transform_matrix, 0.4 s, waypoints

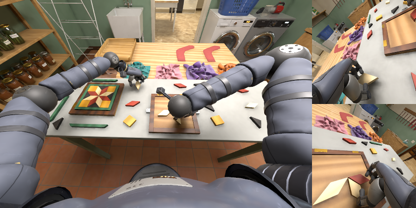R 390 -166 42, 5 4 -100, 61 -79 0, 25, tips 16 19 107, 17 74 108, 6 44 65, -10 42 57, -22 41 52. L 645 56 31, 0 0 -100, -40 92 0, 17, tips 17 -23 107, 17 -68 109, 6 -43 69, -10 -40 61, -21 -40 55. Camera 124 -6 502, 60 -6 -80, -11 -99 0
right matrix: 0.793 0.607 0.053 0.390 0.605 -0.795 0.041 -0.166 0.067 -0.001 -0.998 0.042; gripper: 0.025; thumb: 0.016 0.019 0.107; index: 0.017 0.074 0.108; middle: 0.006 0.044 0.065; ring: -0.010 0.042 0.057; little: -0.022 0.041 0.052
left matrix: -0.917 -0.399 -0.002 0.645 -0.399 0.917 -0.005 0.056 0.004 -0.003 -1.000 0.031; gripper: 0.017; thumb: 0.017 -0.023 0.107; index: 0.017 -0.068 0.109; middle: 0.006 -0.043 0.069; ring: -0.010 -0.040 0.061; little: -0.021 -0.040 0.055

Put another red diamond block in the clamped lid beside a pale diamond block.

right matrix: 0.768 0.639 0.042 0.418 0.638 -0.769 0.033 -0.249 0.054 0.001 -0.999 0.043; thumb: 0.016 0.019 0.106; index: 0.016 0.074 0.107; middle: 0.006 0.044 0.073; ring: -0.010 0.040 0.065; little: -0.022 0.039 0.057
left matrix: -0.886 -0.463 -0.016 0.592 -0.463 0.886 -0.015 0.000 0.021 -0.006 -1.000 0.056; gripper: 0.003; thumb: 0.017 -0.029 0.105; index: 0.018 -0.061 0.105; middle: 0.006 -0.043 0.065; ring: -0.010 -0.041 0.058; little: -0.021 -0.040 0.053
